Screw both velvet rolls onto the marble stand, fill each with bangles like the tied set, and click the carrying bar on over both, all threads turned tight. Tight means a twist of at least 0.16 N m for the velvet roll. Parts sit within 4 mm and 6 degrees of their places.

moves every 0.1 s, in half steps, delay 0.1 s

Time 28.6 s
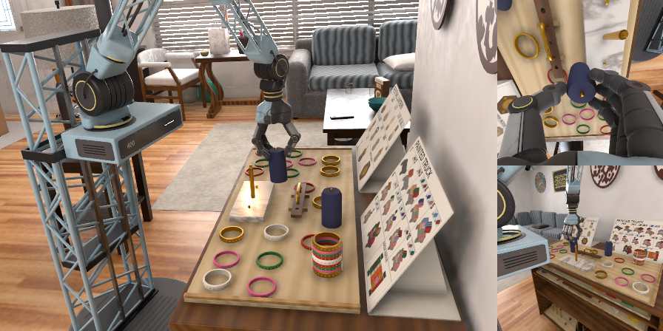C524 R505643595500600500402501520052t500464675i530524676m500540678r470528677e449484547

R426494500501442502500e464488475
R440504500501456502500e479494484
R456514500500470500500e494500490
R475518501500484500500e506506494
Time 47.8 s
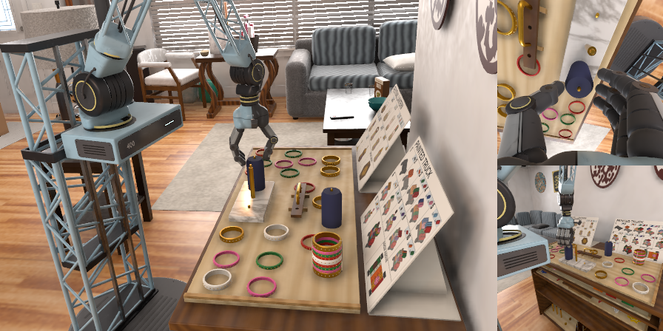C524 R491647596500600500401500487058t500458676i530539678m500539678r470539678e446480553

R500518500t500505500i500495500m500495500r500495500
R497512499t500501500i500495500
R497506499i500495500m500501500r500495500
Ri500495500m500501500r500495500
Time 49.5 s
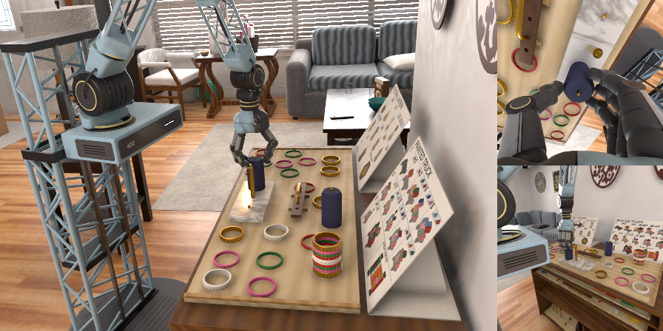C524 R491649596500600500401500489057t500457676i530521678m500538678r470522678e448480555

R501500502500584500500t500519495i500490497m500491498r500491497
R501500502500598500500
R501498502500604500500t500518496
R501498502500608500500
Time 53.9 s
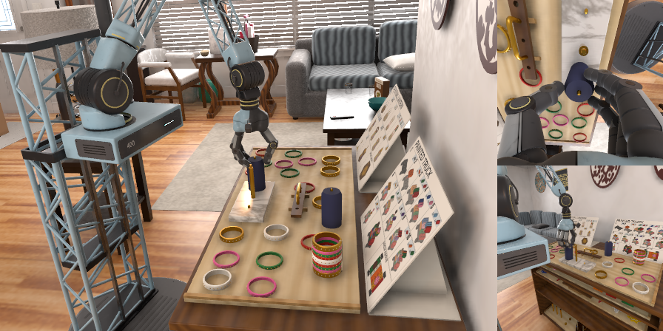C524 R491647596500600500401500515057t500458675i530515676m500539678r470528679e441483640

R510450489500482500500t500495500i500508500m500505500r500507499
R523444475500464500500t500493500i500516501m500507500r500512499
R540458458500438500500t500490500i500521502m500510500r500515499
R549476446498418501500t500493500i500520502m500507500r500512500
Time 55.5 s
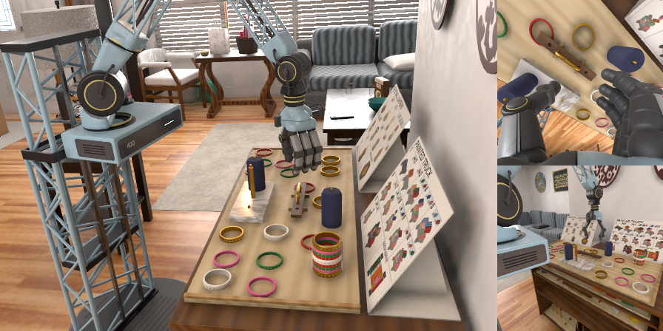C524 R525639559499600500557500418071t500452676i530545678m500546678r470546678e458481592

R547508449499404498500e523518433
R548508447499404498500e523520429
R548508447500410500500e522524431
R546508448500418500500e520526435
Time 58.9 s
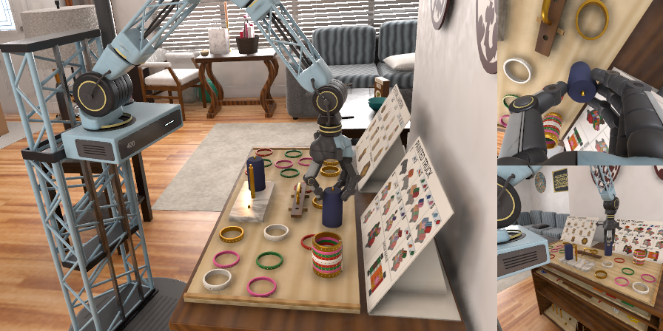C524 R544653539500600500598500522052t500465675i530526677m500541678r470527677e471496566

R461454513500452500500
R445464521500430500500
R433474523498414501500
R429486525499408503500
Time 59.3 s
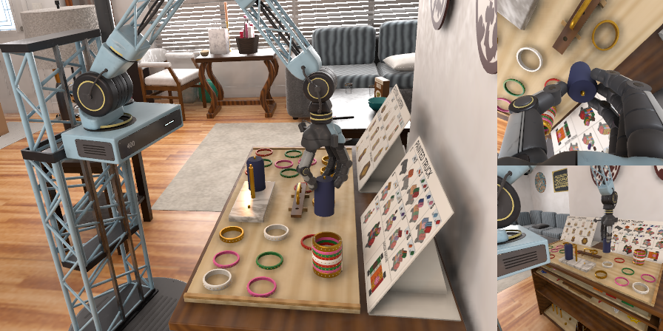C524 R535645543501600500581499558052t500465675i530526677m500541678r470527677e460487562

R432492526499406503500
R435498524501406502500
R435500524501404502500
R437500523500404500500
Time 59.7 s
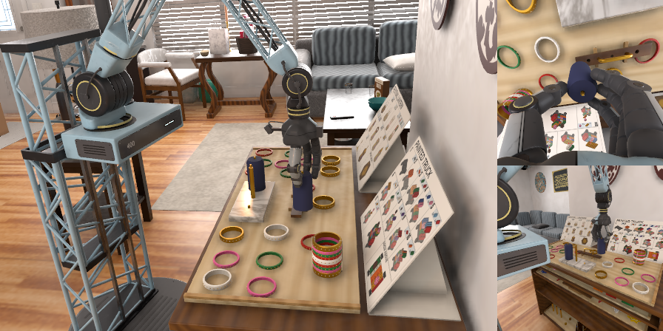C524 R521644548500600500524500597052t500465675i530526677m500541678r470527677e450481556

R438502525500406500500
R435500524500406500500
R435502524499404503500
R434502525499406503500
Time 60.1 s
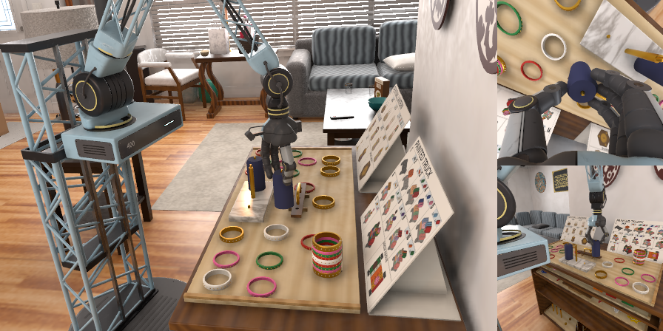C524 R507644553501600500455500589052t500465675i530526677m500541678r470527677e442478550

R434500525500408500500e465486484
R435500524500414500500
R437500523501424502500
R447502520501440502500
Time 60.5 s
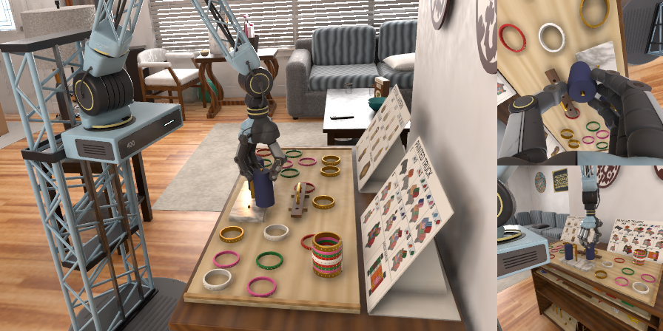C524 R493644559501600500409501542052t500465675i530526677m500541678r470527677e435475547

R458502515501456502500
R474506511500474500500
R489510504500488500500
R497508502
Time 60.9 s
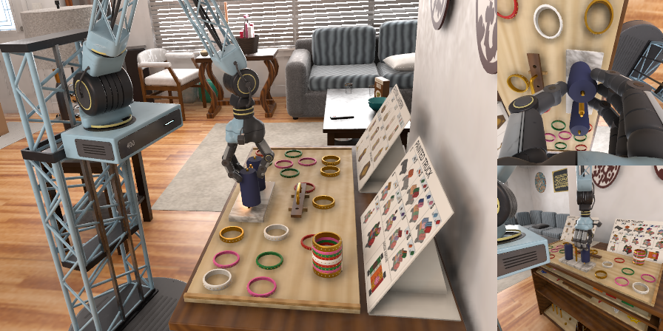C524 R486645562501600500401501515052t500465675i530526677m500541678r470527677e433474546

hold
hold
R493500500
R488502500
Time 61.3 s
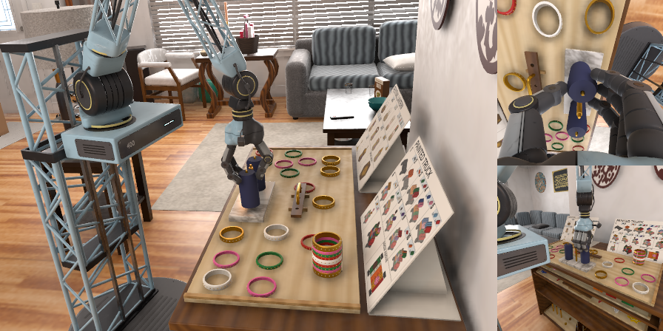C524 R485646562500600500401500514052t500465675i530526677m500541678r470527677e433474546

R491506501
R498510501
R500510500
R500506500
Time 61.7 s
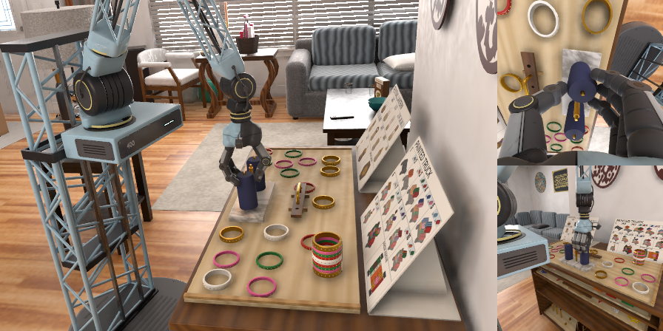C524 R484648562500600500401500514052t500465675i530526677m500541678r470527677e434475546

R500502500
hold
R500500500
hold
Rt500515496i500498499m500483496r500496499
R503502498t500513497i500499500m500484497r500497499
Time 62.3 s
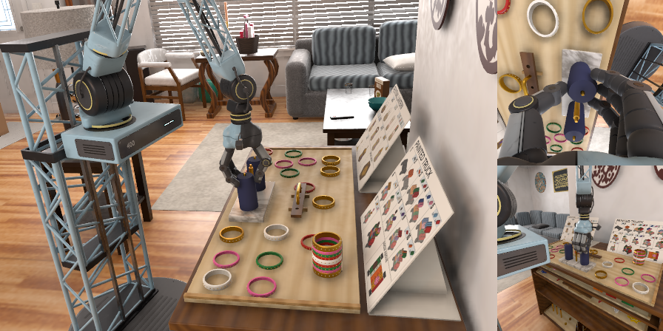C524 R484649562500600500401500514052t500465675i530526676m500541678r470527677e435475546

R507504496500504500500t500512498r500498500
R505504497500526500500t500512498m500482496r500499500
R500500496500552500500i500501500m500485497
R499502494500582500500t500511498m500486498
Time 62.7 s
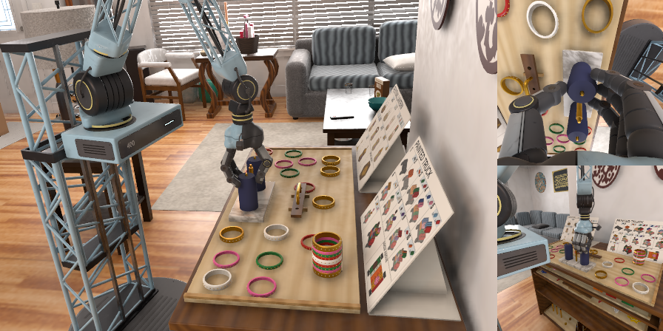C524 R485649562500600500404500527052t500464676i530526677m500540678r470527677e436475548

R499502494500604500500m500485497
R497500495499614498500t500510498r500499500
R494502494499618498500t500509498
R494502494500620500500
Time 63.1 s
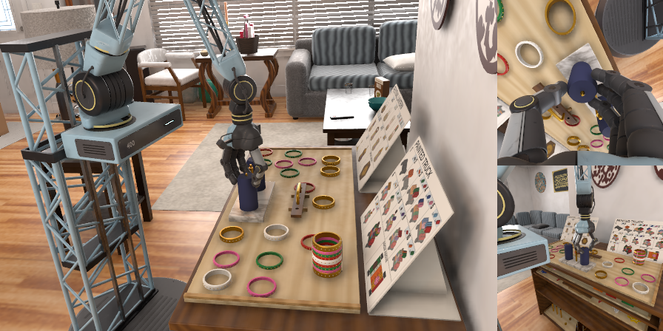C524 R484649561500600500448500585053t500465676i530527677m500541678r470527677e438473557

R495500496500622500500e512494553
R494500497500622500500
R495500499500620500500
R495500499500620500500
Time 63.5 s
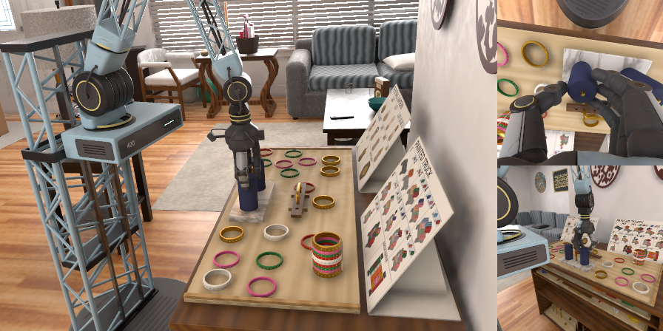C524 R483649561500600500533500594053t500465676i530528677m500541678r470528677e440472567

R495500499500620500500
R496500500500620500500e512500553
R496500500501620502500
R498500501501620502500
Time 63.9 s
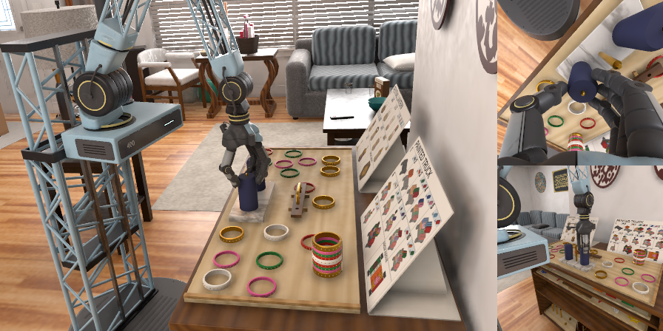C524 R483649562500600500594500535053t500466676i530528677m500541678r470528677e443472577

R498500501500622500500
R498500501500622500500t500508498m500482497
R500500500500620500500
R500500500500618500500
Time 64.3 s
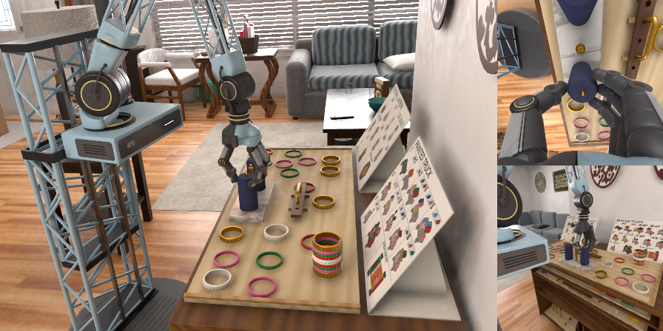C524 R483649563500600500586500450053t500465676i530528677m500541678r470528677e445473587

R500500500500616500500e513510557
R500500500500614500500
R502498499500612500500
R502500499500608500500
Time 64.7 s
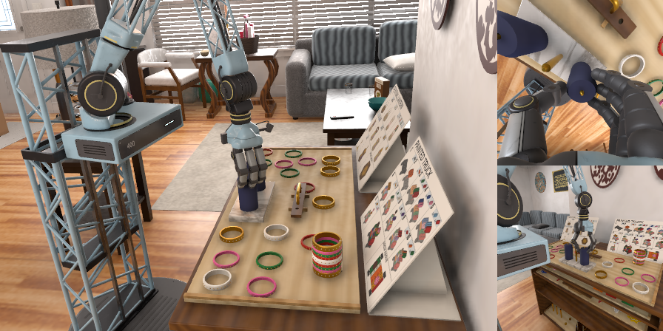C524 R484649563500600500520500402053t500464676i530528677m500540678r470527677e448475598

R502500499500606500500
R502498499500604500500
R502498496500604500500e516520555
R502500496500602500500
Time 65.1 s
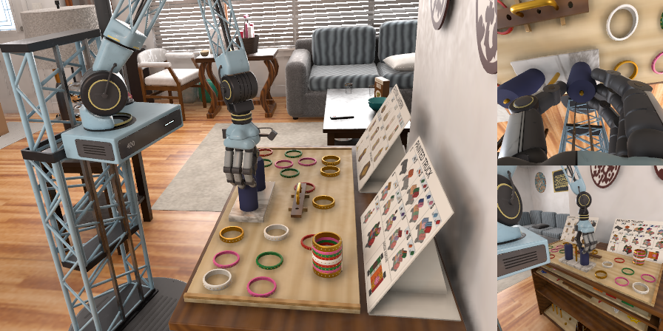C524 R484649563500600500445500416053t500463676i530528677m500539678r470527677e451479609

R502500496500600500500
R502498496500600500500t500511498m500485497r500501500e514526555
R501498495499598498500
R501498495499594498500
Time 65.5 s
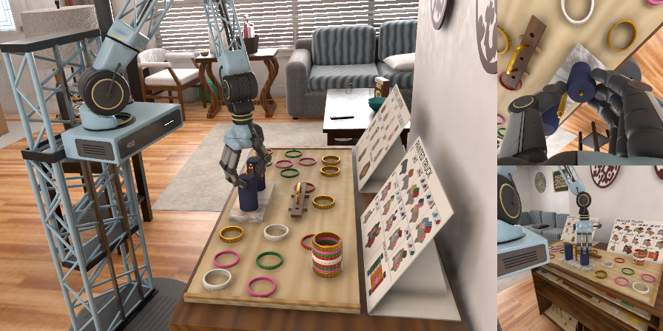C524 R485649562499600500403499476053t500464676i530527677m500540678r470527677e455484620

R501498495500582500500e513526541
R501498495500558500500
R500498496500534500500m500485497r500498499
hold
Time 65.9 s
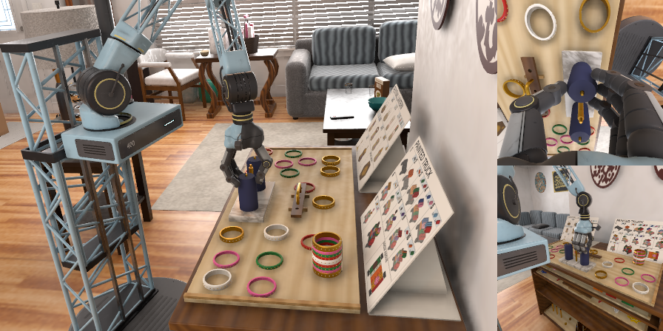C524 R485649562500600500404500528053t500465676i530527677m500540678r470528677e457488627

hold
hold
R495498499t500505499m500491499r500499500
R488498500t500501500m500499500r500500501
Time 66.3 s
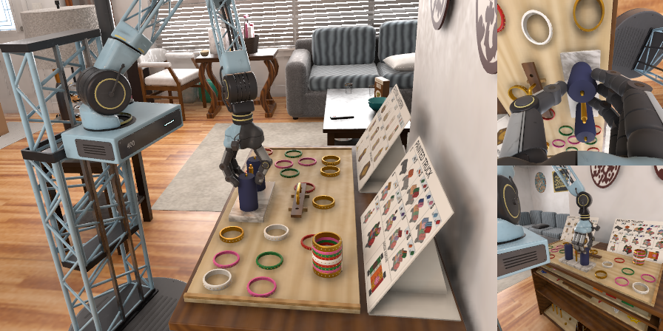C524 R485649562500600500405499532053t500464676i530527677m500540678r470528677e457488627

Rt500499500i500501500m500501500r500501500
R493498500m500502500
R496496500t500502499i500502500m500503500r500502499
R496490500500498500500t500502499i500502500r500502500
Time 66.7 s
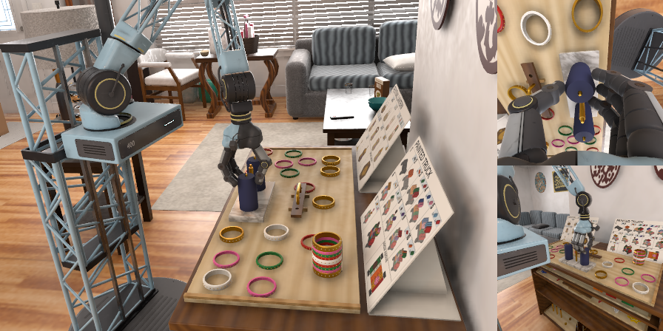C524 R484648562500600500405500532058t500460677i530528677m500541678r470528677e456487627

R496482500500488500500t500499499i500505500m500505500r500505500e482488501
R498478501500474500500t500498499i500508501m500503500r500508501e477482497
R500480500500452500500i500508501r500508501e477476481
R500486500500432500500i500506501m500499500r500506501e479472468
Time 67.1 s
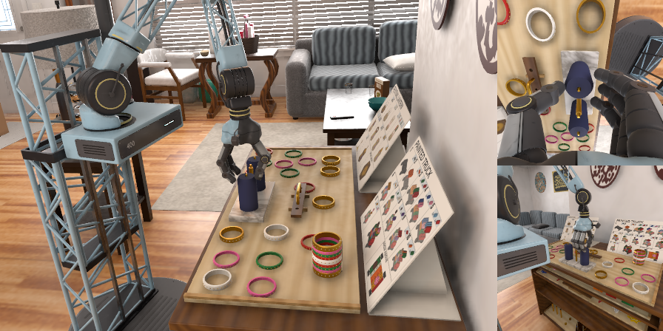C524 R484644562500600500401500513062t500459676i530535677m500545678r470535677e451483625

R499494498500416500500m500498500
R499498498500406500500m500497500
R501498497500402500500m500497499
R501498497500400500500t500501500m500497499
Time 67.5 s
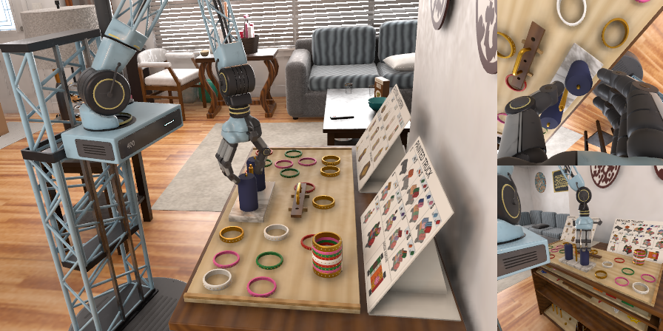C524 R483644562500600500414500449061t500458676i530538678m500542678r470538678e448477615

R500500500500398500500m500497500
R502500499499396498500r500501500
R502500499499394498500
R500498500500394500500e487486459
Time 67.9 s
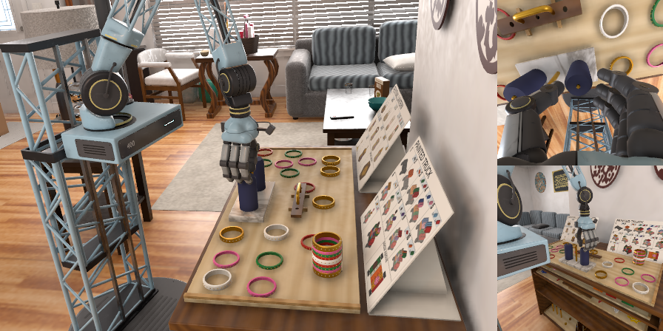C524 R484644561500600500475500403058t500459676i530538678m500540678r470539678e444473603

R500498500498394501500i500501500
R503500501498392501500
R502500499500390500500
R502500499500388500500
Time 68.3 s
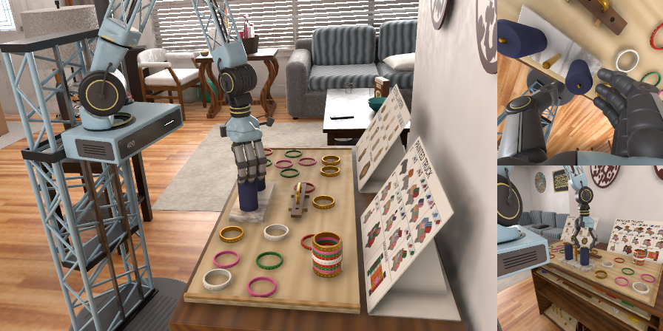C524 R484644562500600500553500415057t500459676i530539678m500539678r470539678e442471594

R500498500500388500500
R499498503500388500500
R501500502500388500500
R500500500500390500500
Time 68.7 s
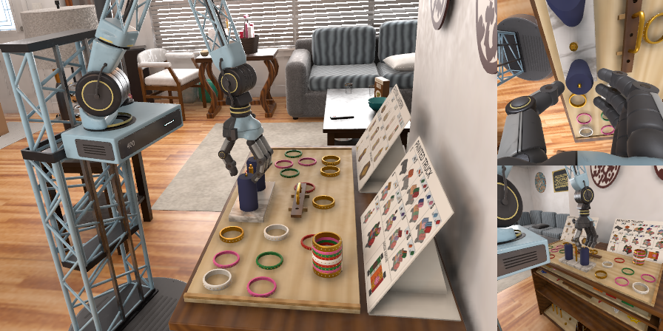C524 R484644562500600500598500482057t500459676i530539678m500539678r470539678e439469584

R498500501500390500500
R498500501500388500500
R498500501498384501500e491498466
R500500500498384501500
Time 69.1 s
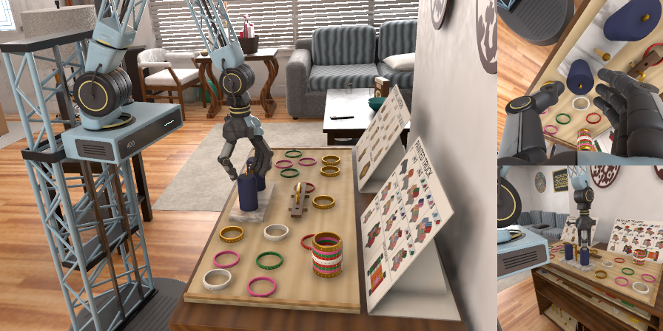C524 R484644562500600500579500562057t500459676i530539678m500539678r470539678e437469576

R498500501500386500500
R497500499500388500500
R497500499500390500500
R501500502500390500500e490502464
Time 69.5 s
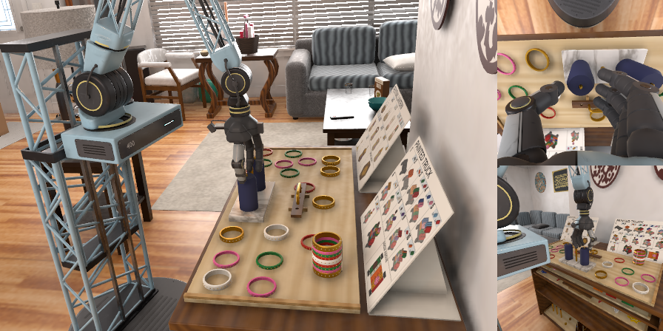C524 R484644562500600500506500600057t500459676i530539678m500539678r470539678e435469567

R500500500500388500500
R497500499500388500500
R497500499500390500500
R499502498500392500500
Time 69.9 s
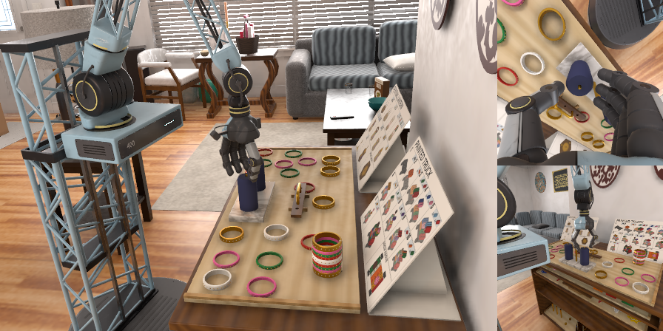C524 R483644562500600500430500572057t500459676i530539678m500539678r470539678e432470558

R500506500500402500500
R499512498500420500500
R500518500499446498500
R500522500499470498500t500502500i500498500m500498500r500498500
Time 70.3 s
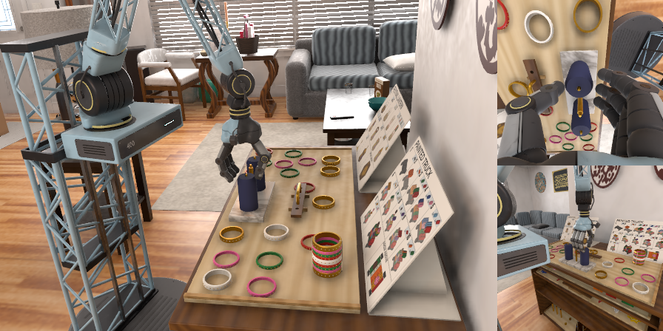C524 R483646562500600500402500520057t500459676i530539678m500539678r470539678e433473550

R498518501500488500500t500505500i500496500m500495500r500495500
R500514500t500501500i500496500m500495500
Rt500500501i500496500m500495500r500495500
Rt500500499i500496500m500500499r500496500
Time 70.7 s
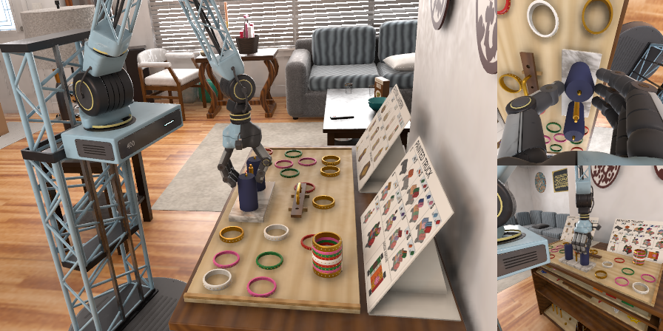C524 R484649562500600500401500514055t500458676i530535678m500537678r470534678e436475549

Rt500501499i500496500r500496500
Ri500496500r500496500
R498500501500500500500t500501500i500496500r500496500
Rt500500501i500496500m500501500r500496500
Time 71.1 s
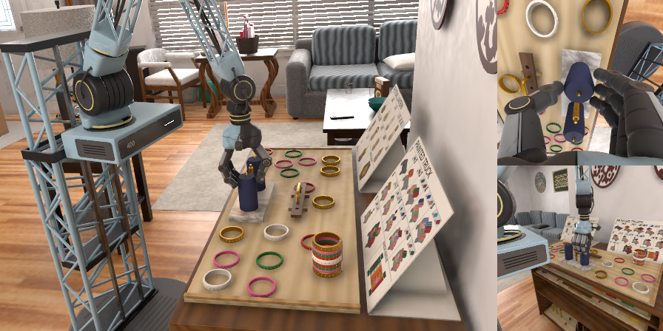C524 R484649562500600500401500514057t500458676i530531678m500537677r470530678e436475549

Ri500496500r500496500
R500500500i500496501r500496501
Rt500501499i500496500r500496500
Rt500501499i500496500r500495500
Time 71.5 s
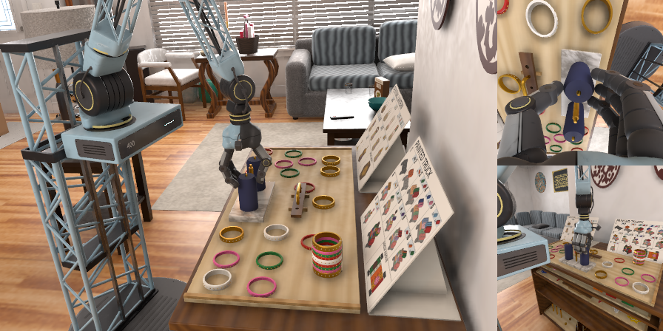C524 R483649562500600500401500514058t500457676i530526678m500538677r470525678e436475549

Ri500495500r500495500
Ri500495500r500495500
R500500500500506500500i500495500r500501500
R500500500500528500500i500495500r500501500
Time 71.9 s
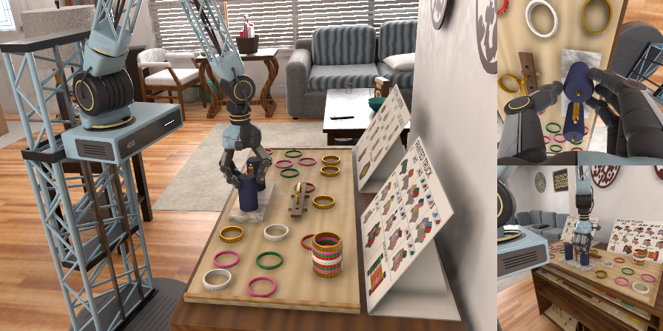C524 R483649562500600500401500516058t500456676i530521678m500538677r470522679e436475550

R500500500500556500500i500499500r500498500e508494533
R501500502500586500500t500505499m500498500r500494498
R501498502500608500500t500509499i500499499m500496500r500491498
R502498499500616500500t500512498i500496498m500494499r500491497
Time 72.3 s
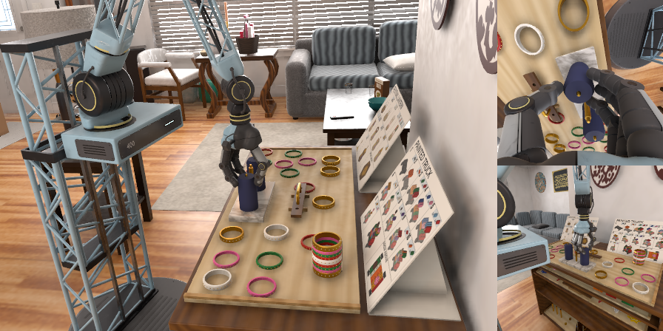C524 R483649562500600500427500568056t500458675i530520678m500537678r470522678e438473557

R502498499500618500500i500495498
R502498499500618500500t500511498i500494498m500494499r500489497
R502498499500618500500
R503498498502618499500e512496548
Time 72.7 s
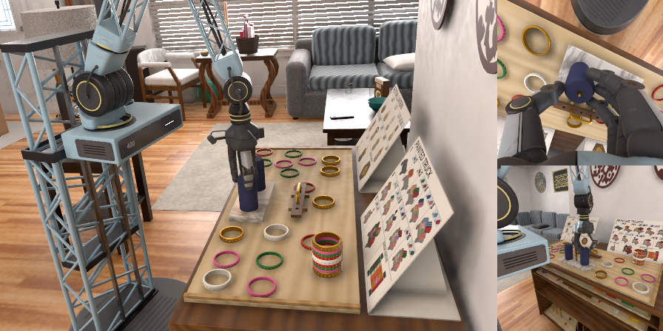C524 R484649562500600500505500600054t500460675i530519678m500537678r470523679e440472567

R502498496502618499500
R502498496500620500500
R502498496500620500500
R501498495500618500500
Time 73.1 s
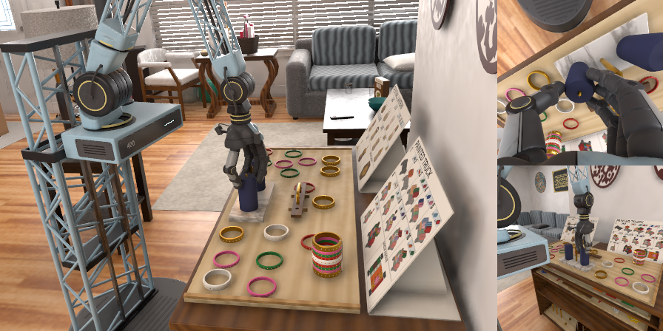C524 R484649563500600500581500559054t500460675i530519678m500537678r470522679e443472577

R501498495500618500500
R500498496500618500500
R499498494500618500500
R499498494500618500500
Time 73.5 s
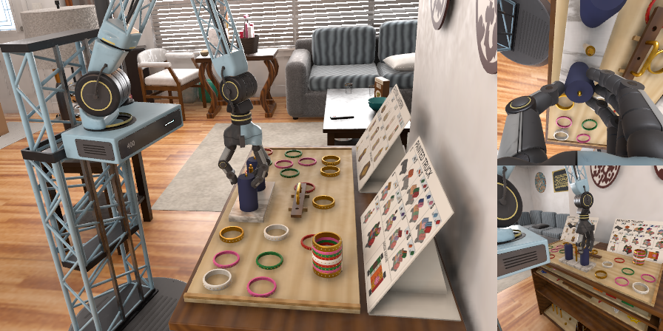C524 R484649562500600500597500476054t500460675i530519678m500537678r470522679e446473586

R497498495502618499500
R496498493502616499500e511508551
R494498494500614500500e512512556
R496498498500610500500e512512553
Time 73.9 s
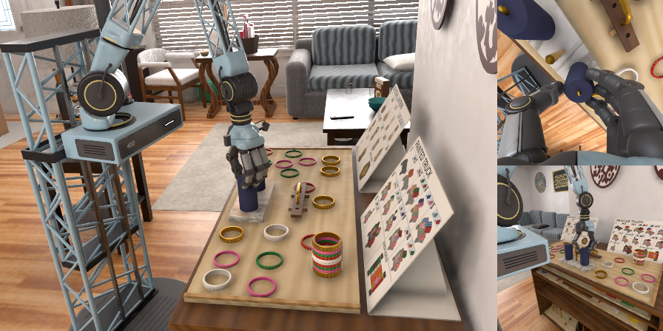C524 R484649562500600500544500410054t500459676i530518678m500536678r470521679e448475596

R494498497500608500500
R495498499501606502500
R495498499501604502500
R496498500500602500500
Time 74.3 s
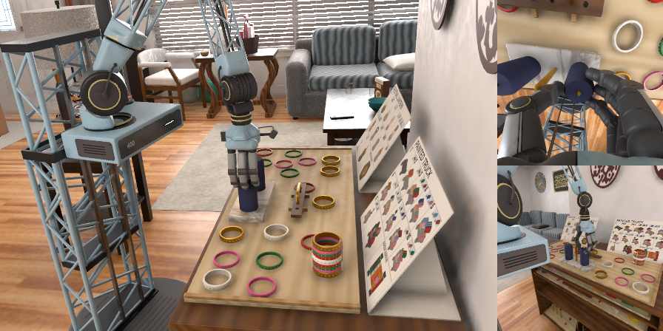C524 R484649561500600500467500406054t500459676i530518678m500536678r470521679e452478607

R496498500500600500500
R496498500500598500500e512522556
R497498502500596500500
R497498502500596500500t500512498i500497499r500491497
